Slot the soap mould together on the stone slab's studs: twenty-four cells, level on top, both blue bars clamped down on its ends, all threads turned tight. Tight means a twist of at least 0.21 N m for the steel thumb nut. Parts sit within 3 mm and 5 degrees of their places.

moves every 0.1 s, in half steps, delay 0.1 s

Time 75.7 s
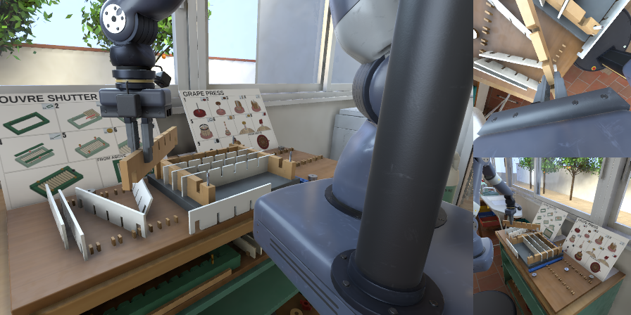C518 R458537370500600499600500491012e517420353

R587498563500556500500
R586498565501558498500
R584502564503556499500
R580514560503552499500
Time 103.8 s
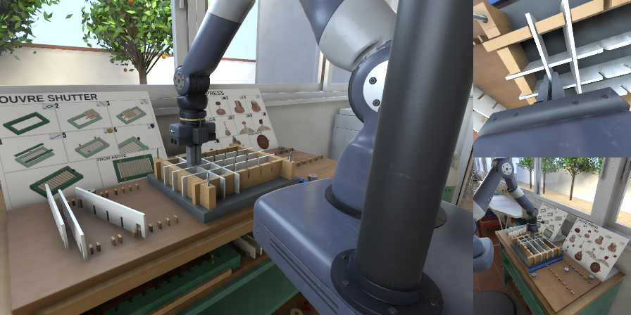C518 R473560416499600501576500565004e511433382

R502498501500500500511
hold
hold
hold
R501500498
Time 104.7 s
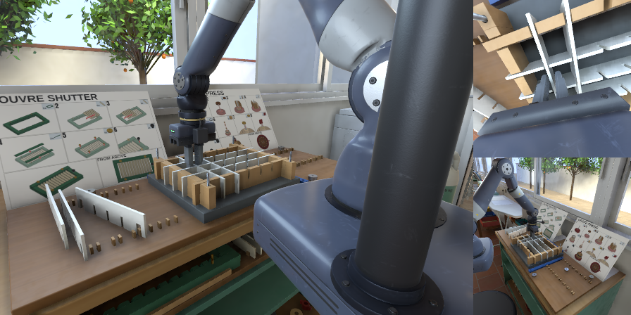C518 R473559416499600501576500565015e511433381

R501464498
R499450497
R481454475500494500500
R456472445500488500500
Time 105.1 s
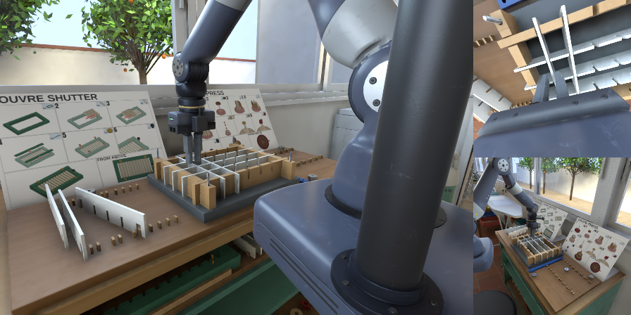C518 R472551415499600501576500565015e514429378

R439486425500484500500
R434494418500484500500
R435498419500482500500
R435500419498482499500
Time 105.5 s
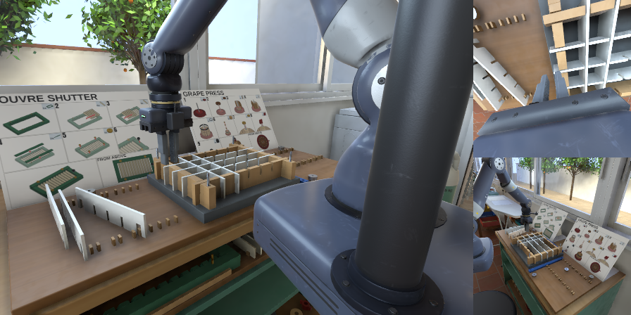C518 R459549399500600501568500574015e510428370

R434500418497482501500
R434500418499482502500
R439510425499484502500
R447526431500486500500
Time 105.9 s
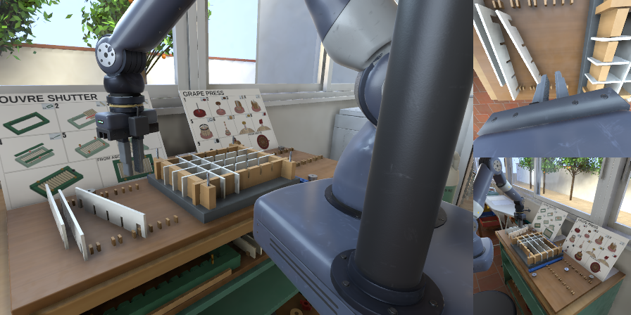C518 R444549381500600501557500582015e502430361

R465538454500490500500
R484542479
R496528496
R501510498
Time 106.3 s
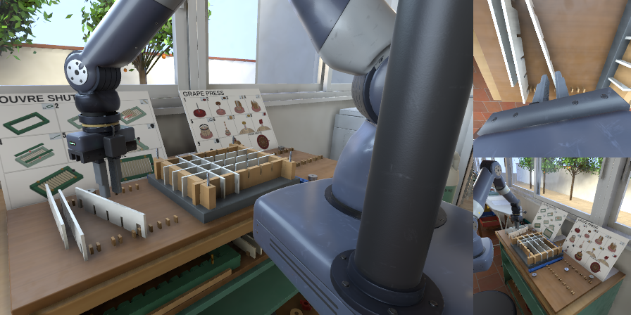C518 R437557373500600501552499585015e494437357

hold
hold
R502516501
R504534502
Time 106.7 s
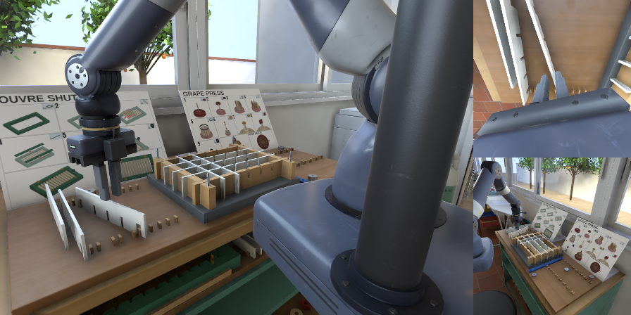C518 R437559372500600500552500585015e493438357

R504542502
R503538499
R503522499499500502500
hold
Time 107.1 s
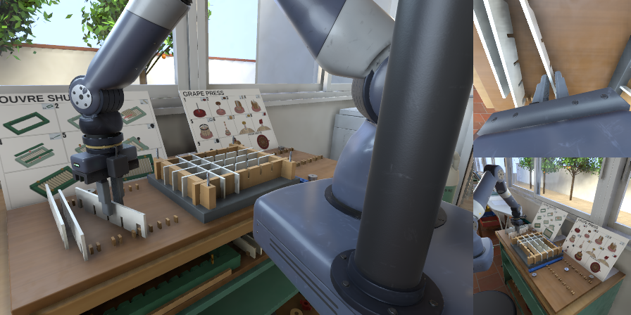C518 R437567372500600500552500585015e489442358

R502498501
hold
R502498501500500500485
hold
hold
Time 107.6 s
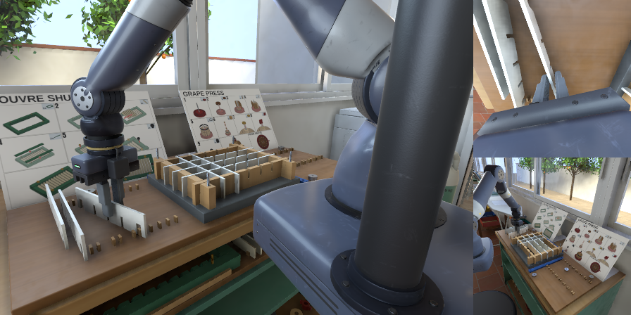C518 R437567373499600500552500585011e489442359

hold
hold
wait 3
R503478499
R503454499
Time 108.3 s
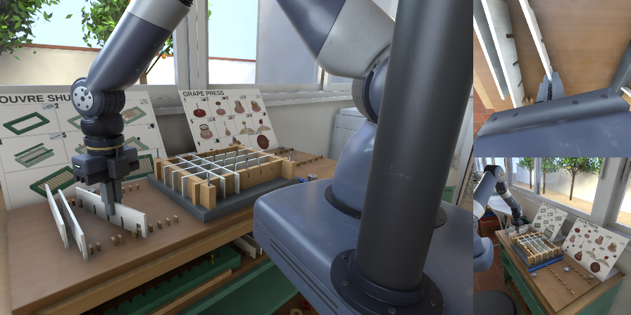C518 R437567373499600500552500585004e489442359

R501428498
R502412501
R511402510500502500500
R523410521500504500500
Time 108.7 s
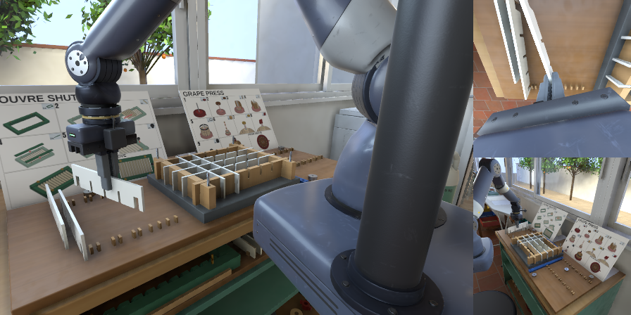C518 R438548373499600500552500585004e499432357

R544432537498506499500
R564458552499508497500
R573480563501512498500
R575492564500512500500
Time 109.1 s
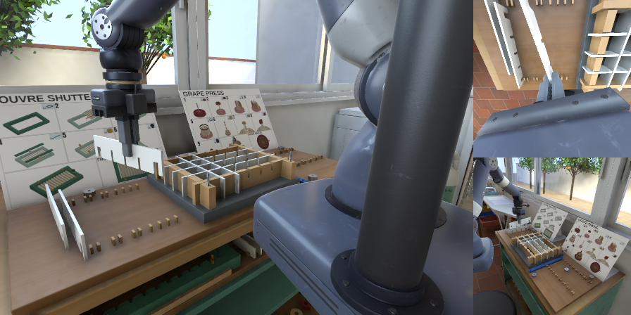C518 R450537384500600500558501582004e511424360

R575498564500512500500
R578500568502512501500
R576500567503512499500
R577498565501512498500
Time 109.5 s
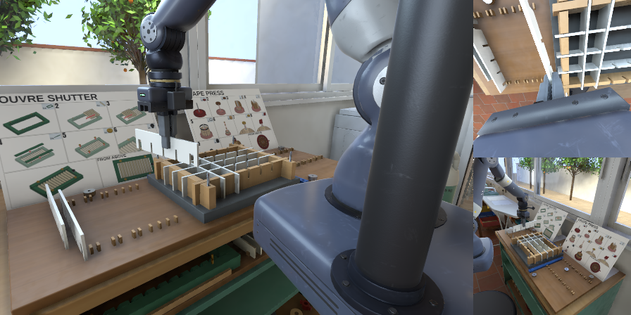C518 R466537399499600500565501576004e519421365

R577498565500512500500
R577498565500512500500
R575498564501512498500
R575502564501512498500
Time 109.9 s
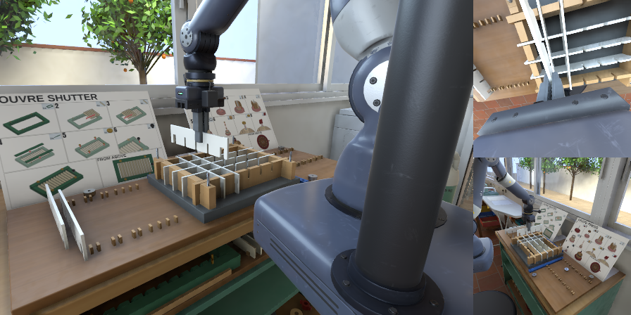C518 R483537413499600499572501570004e527420370

R569516559502510501500
R558532549502508501500
R534538530501506498500
R516536512
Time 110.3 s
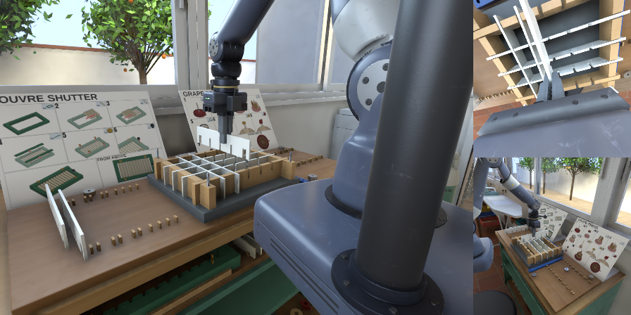C518 R494542423499600500576501565004e530421376

R504522502
hold
hold
hold
R503516499
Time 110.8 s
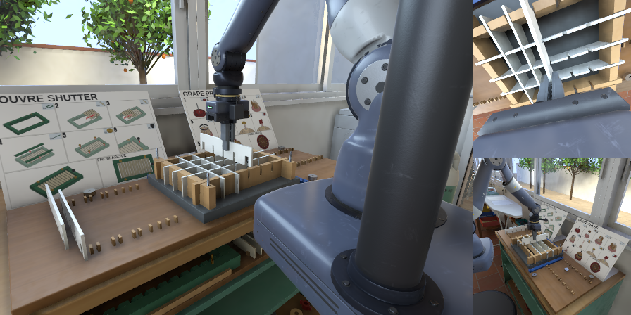C518 R495546424500600500576500565004e528423379

R503534499
R501536498
R501530498
R501526498
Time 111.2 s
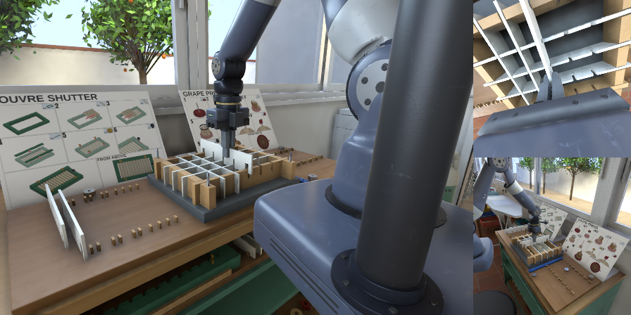C518 R495552424500600500576500565004e526426382

R503524499
R503524499502500501500
R501526498
R501522498
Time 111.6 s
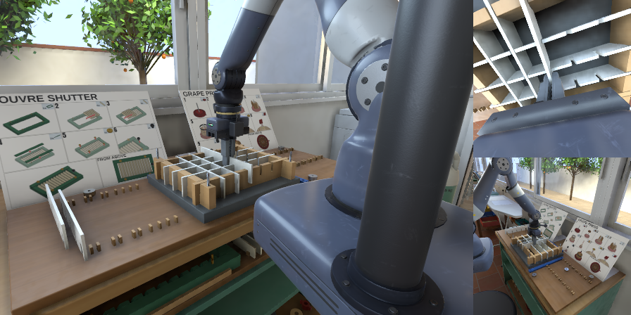C518 R495559424500600501576500565004e523429386

R500514500
R502506501
hold
hold
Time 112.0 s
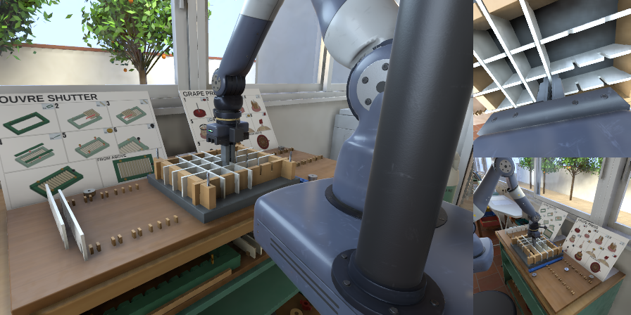C518 R495561424500600501576500565004e522430387

R500500500
hold
hold
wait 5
R501500498500500500510
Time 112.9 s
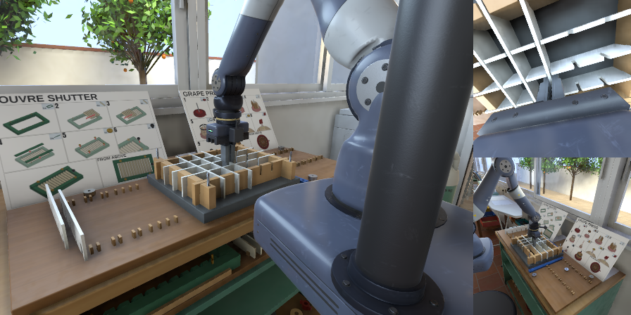C518 R495561424500600501576500565004e522430387

hold
hold
R502498501
hold
hold
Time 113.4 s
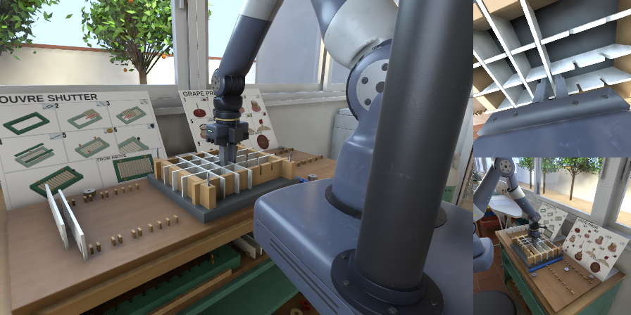C518 R495561424500600501576500565014e522430387

R503496499
R503486499
R503474499
R501454498
R495444493
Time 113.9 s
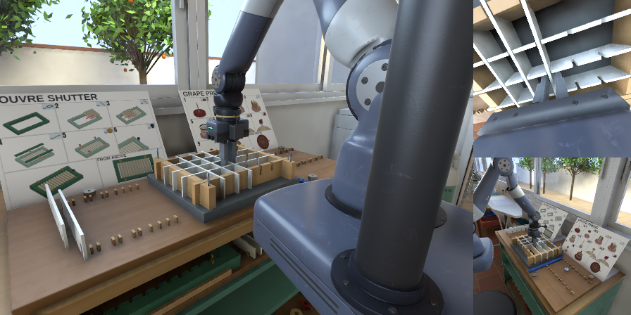C518 R495557424500600501576500565014e524427384

R466456470
R437474446
R422490432
R419496429500500500495
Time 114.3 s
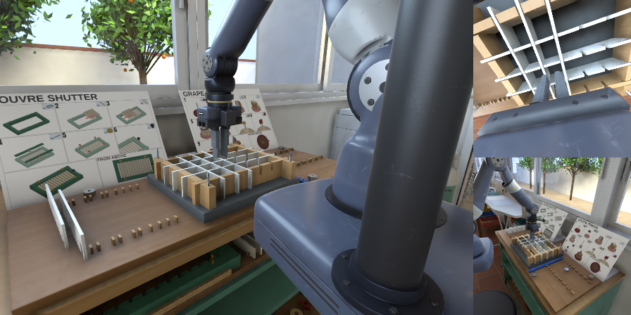C518 R485549416500600501576500565014e521424375

R419500429
R418500428
R416500427
R418500428
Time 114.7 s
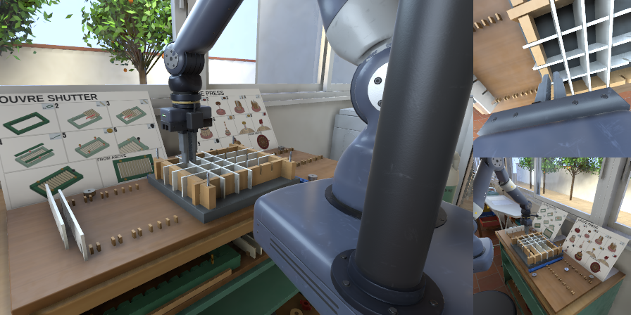C518 R469549402500600501576499565009e514425370

R418500430
R418500430
R417500429
R418498428
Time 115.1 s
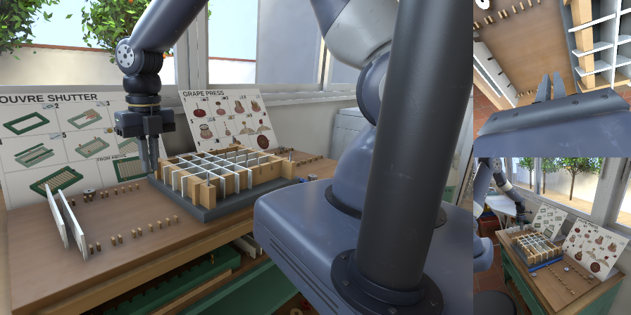C518 R448549384500600501576499565009e502430361

R416498427
R418502430
R423516435
R436528444
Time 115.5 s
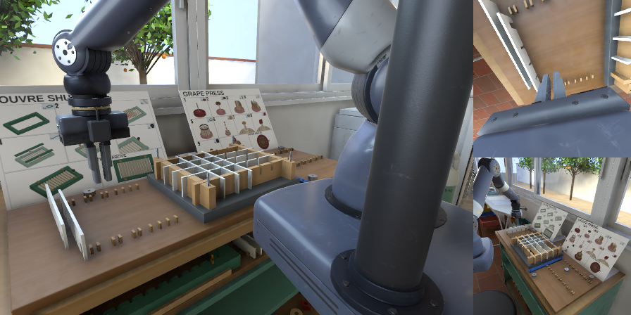C518 R430549368500600501576499565009e492438353

R461538465
R485540486
R497524496
hold
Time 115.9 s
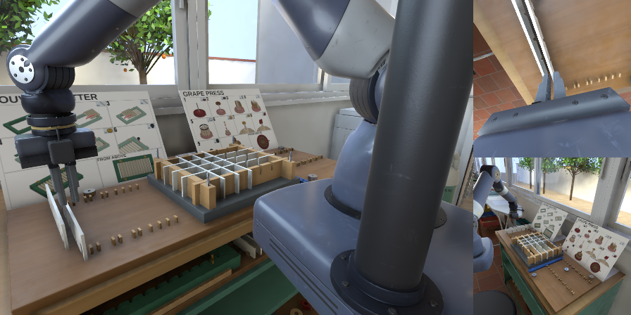C518 R422557362500600501576499565009e487443351

R502498501499500502500
hold
R502500501
R503508499
